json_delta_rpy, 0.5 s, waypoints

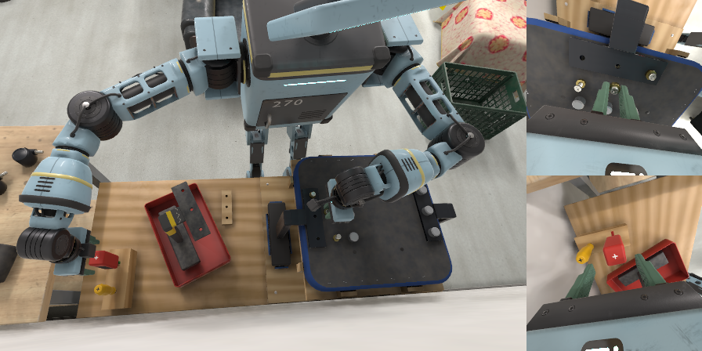R 446 -661 981, 0 0 -100, -100 10 0, 72. L 426 25 1029, 0 0 -100, -100 10 0, 19. Base. Camera 623 -268 1836, -38 13 -91, 16 98 7

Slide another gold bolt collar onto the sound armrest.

{"right": {"position": {"x": 0.1, "y": -0.2, "z": -0.4}}, "left": {"position": {"x": -2.7, "y": -27.1, "z": -5.2}, "rotation": {"roll": -0.2, "pitch": -0.1, "yaw": 0.1}, "grip": 0.00}, "base": {"forward": 0.0, "left": -0.2, "turn_left": 0.0}}
